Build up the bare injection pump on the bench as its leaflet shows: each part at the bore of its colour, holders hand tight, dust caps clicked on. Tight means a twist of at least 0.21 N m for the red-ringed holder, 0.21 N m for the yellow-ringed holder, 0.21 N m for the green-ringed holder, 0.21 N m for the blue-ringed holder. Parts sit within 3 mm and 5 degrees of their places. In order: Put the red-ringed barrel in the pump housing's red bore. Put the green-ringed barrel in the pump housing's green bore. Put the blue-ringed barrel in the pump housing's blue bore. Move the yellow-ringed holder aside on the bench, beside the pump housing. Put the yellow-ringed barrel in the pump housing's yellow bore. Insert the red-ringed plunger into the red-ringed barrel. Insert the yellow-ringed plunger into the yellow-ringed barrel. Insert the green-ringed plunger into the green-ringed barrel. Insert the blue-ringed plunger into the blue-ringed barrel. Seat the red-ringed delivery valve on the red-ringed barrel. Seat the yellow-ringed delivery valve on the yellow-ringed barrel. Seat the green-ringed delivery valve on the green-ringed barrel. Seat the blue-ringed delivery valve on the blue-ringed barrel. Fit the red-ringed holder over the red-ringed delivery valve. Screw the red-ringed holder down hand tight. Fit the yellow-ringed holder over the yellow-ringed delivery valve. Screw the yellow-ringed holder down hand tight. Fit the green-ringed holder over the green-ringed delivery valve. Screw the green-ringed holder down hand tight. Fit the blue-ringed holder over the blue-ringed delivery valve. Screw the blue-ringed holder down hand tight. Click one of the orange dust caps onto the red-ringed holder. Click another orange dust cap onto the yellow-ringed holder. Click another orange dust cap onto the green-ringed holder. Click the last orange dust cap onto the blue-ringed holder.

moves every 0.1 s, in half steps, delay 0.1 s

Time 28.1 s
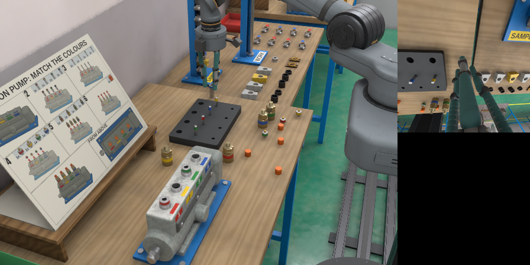C534 R507678587500600500460500592032e542577548

hold
hold
R499500502500500500483
hold
R500500500
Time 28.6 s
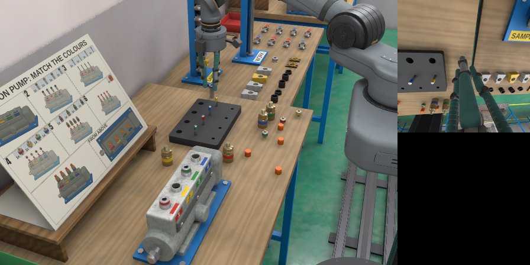C534 R507678587500600500460500592027e542577548

hold
hold
hold
hold
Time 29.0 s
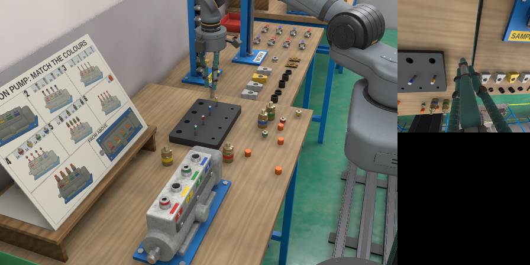C534 R507678587500600500460500592020e542577548

hold
R500472489
R499446474
R496434446e510436465
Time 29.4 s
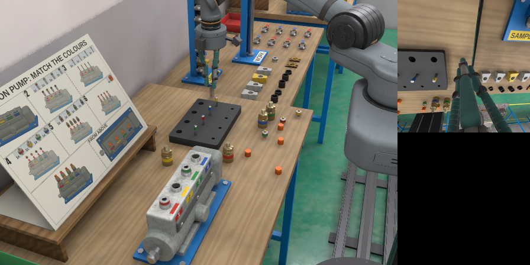C534 R506673585500600500460499592020e543571546

R495438418e511430451
R493446400
R491454393
R491460393
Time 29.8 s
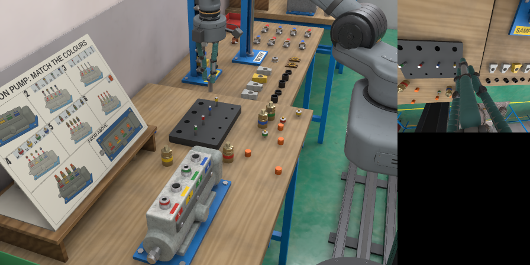C534 R504661565499600501460499592020e545556534

R492464391
R493468389
R491470388
R491472388
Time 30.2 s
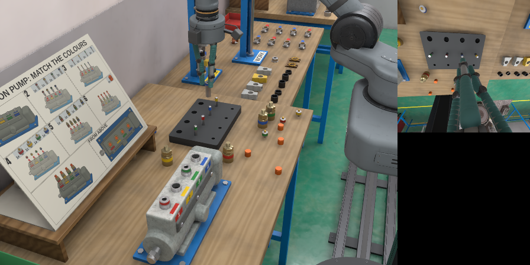C534 R502653542500600501460499592020e546546520

R491474388
R492474391
R493476389
R493478389
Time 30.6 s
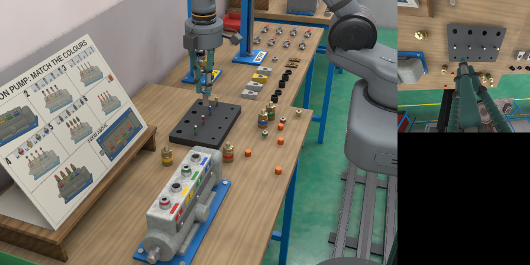C534 R500648521500600501460499592020e547541509

R491478388
R491480388
R490482390
R490484390
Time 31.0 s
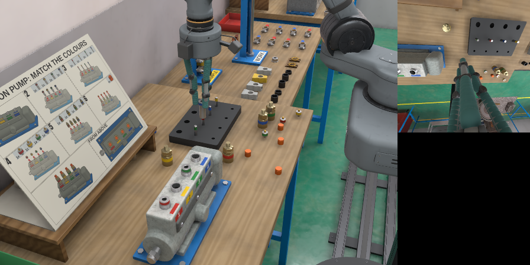C534 R497643494500600501460499592020e546536493

R490484390
R490486390
R492488391
R492494404e488508456
